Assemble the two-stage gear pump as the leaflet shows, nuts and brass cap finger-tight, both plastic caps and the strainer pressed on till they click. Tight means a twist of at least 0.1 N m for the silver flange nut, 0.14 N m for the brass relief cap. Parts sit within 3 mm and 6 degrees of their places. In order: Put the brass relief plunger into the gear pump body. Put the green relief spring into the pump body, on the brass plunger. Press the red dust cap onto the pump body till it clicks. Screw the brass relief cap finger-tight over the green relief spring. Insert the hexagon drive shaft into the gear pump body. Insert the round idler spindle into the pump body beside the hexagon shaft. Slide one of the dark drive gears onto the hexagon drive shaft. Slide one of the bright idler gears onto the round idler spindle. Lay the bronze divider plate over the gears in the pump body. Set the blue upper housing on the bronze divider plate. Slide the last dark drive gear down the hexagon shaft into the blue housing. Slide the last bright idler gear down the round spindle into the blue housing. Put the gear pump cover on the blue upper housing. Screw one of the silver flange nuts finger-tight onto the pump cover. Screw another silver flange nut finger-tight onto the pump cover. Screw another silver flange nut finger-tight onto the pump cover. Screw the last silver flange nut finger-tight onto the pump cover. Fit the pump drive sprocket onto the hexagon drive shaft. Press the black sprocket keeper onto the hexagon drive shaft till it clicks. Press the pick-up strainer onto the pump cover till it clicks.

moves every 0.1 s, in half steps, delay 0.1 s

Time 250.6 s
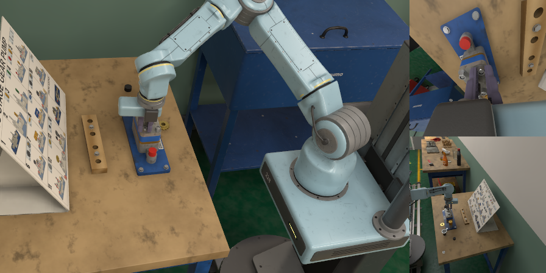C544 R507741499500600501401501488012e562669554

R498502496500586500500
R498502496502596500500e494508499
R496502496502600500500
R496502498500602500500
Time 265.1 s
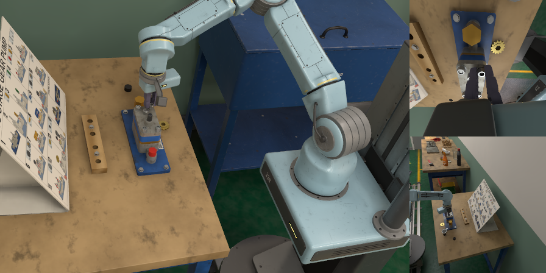C544 R506741522501600500585499552012e573664560

R500504504500552500500
R501504506500580500500
R501504506500594498500
R504504504500600498500
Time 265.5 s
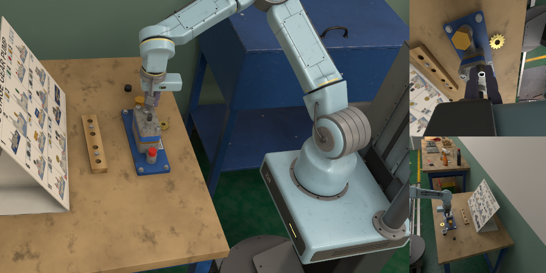C544 R506741522501600500599499512012e573659557

R504504504500602500500
R506504503500604500500e501464468
R506504501500604498500e499448448
R506504501500602498500e498446440
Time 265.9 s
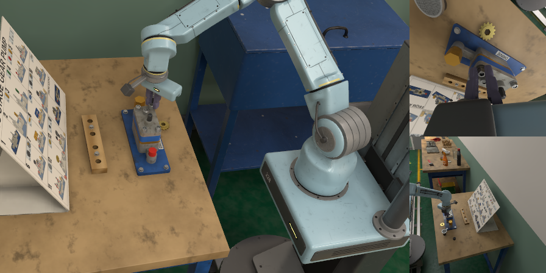C544 R507741523501600500581499441012e574654553

R504504498500586500500e497460449
R502504498500560500500
R502504498500542500500
R502504498500536500500
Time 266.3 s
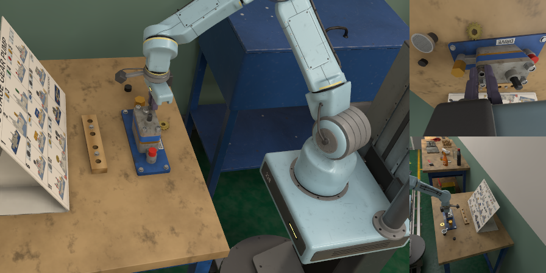C544 R509741523501600500537499407012e574645543

R502506498500536498500e493482465
R502506496500536498500e486466432
R500504498500534498500e487466428
R500502500498524498510e490480453
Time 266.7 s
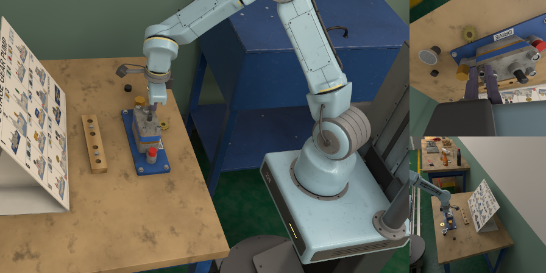C544 R509740523501600500511499401012e573641536

R500502500498510500507
hold
R500500500
R498502500502490500500
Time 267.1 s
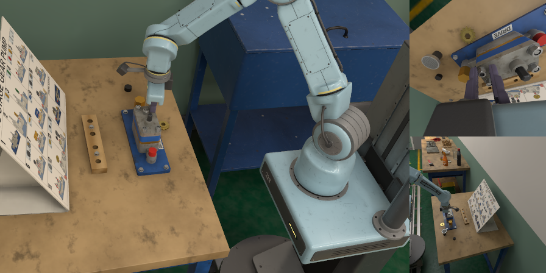C544 R509741523501600499504499400019e572638530

R498502504502468500500e500510518
R495502506500440500500
R491502505500412500500e502524542
R490502501500398500500e502540564
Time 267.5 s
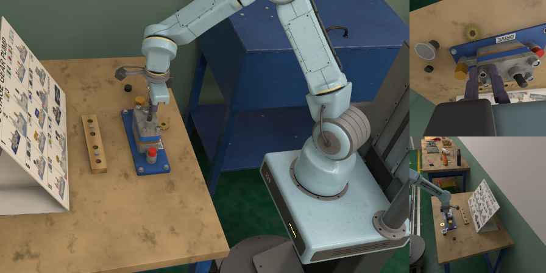C544 R508741524501600499535499407019e572640533

R490502497500392500500e504560589
R492500499500392500500e503576595
R490498497500394500500e500580582
R493498493500398502500e497558550
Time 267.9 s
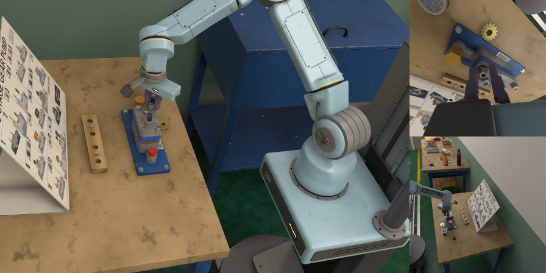C544 R506741523502600500592499461019e573652550

R495500491500398500500e494528520
R497500490500400500500
R501500494500418500500
R504500498500440500481
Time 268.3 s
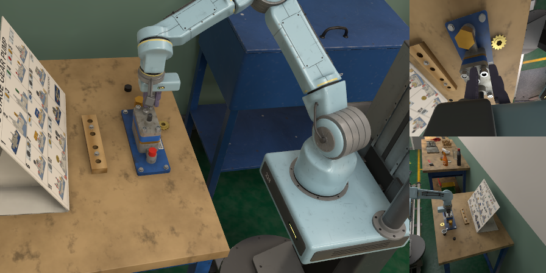C544 R505741522501600500594499534019e572660557

R504500498500468500500
R502500498500488500500
hold
hold
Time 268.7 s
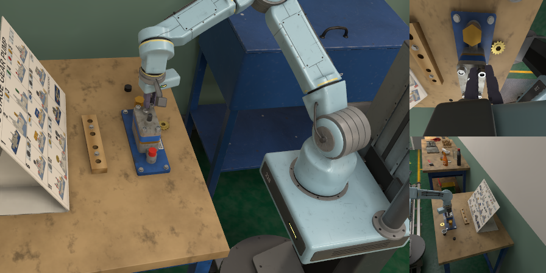C544 R506741522501600501585499553012e573660557

hold
R500500500500502500500
R500500502500528500500
R502502504500562500500
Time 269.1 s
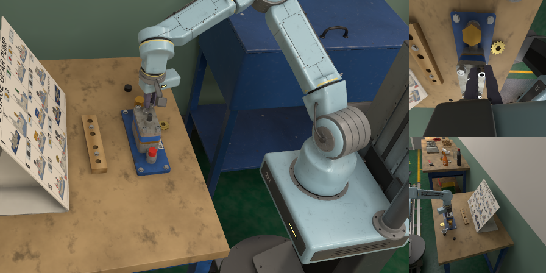C544 R506741522501600501586499550012e573660557

R502502504500586500500
R504502504500598500500e503482488
R504502504500600500500
R504502502500600500500e502470474
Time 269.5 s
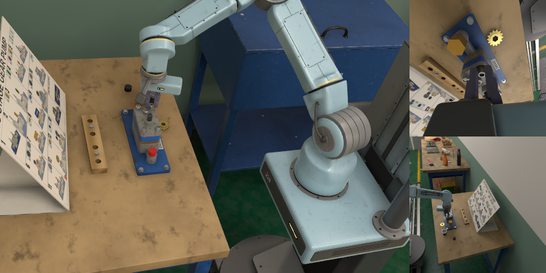C544 R507741523501600501599499487012e573658556

R504502500500600500500e503466468
R506502501500602500500e502460460
R504502498498598500500e499456450
R504502498500578500500
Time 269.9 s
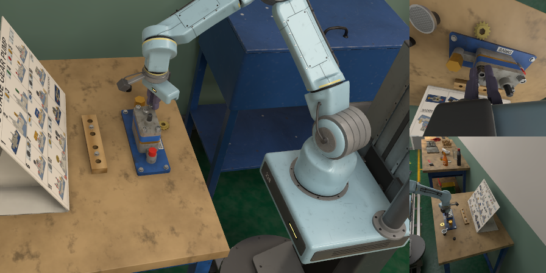C544 R508741523501600500563499423012e574650549

R502502498500556500500
R500502498500544500500e498486480
R500504496500542500500e492474457
R500504496500540500500e488462431
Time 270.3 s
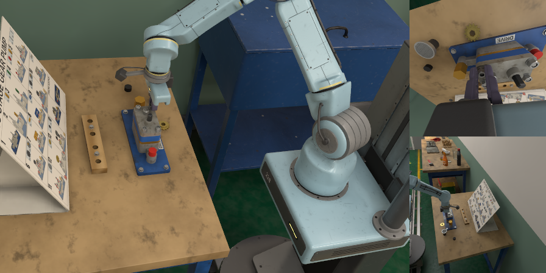C544 R509741523501600500526500403012e574645543

R500502498498534498500e489466429
R498500500498524498510e492482453
R498500500498510500507
hold
